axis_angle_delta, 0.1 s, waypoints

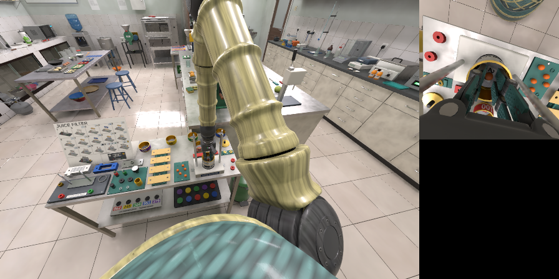R 537 -408 113, -1 0 -100, 50 87 0, 22. Base. Head -41 44. Camera 113 -55 802, 54 -47 -70, -65 -76 0

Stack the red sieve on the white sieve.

position: 0.1 -0.1 2.9; rotation: -0.98 -0.09 -0.16 0.1
base: 0.0 0.0 0.0
head: 0.2 0.0
